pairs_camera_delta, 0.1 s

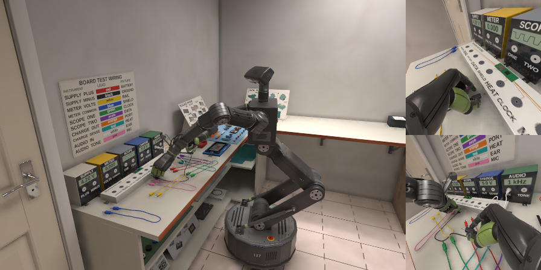R -75 99 1503, -14 81 -56, -99 -10 11, 2, tips 16 34 124, 16 57 125, 6 45 64, -10 43 57, -22 41 52. L -253 215 1384, -34 80 49, 52 -27 81, 10, tips 15 -29 125, 15 -65 126, 7 -43 74, -10 -40 66, -21 -39 59. Base. Camera 665, -2 -95 -32

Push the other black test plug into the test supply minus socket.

R: position x=+0 y=+0 z=+0 grip=-2 thumb thumb_x=+1 thumb_y=+7 thumb_z=-2 index index_x=+1 index_y=-7 index_z=-3 middle middle_x=+0 middle_y=+0 middle_z=+0 ring ring_x=+0 ring_y=+0 ring_z=+0 little little_x=+0 little_y=+1 little_z=+0 | L: position x=+0 y=+4 z=-1 grip=+1 thumb thumb_x=+0 thumb_y=+1 thumb_z=-1 index index_x=+0 index_y=+0 index_z=+0 middle middle_x=-1 middle_y=-1 middle_z=-1 ring ring_x=+0 ring_y=+0 ring_z=-1 little little_x=+0 little_y=+0 little_z=+0 | base forward=+0 left=+0 turn_left=+0.0
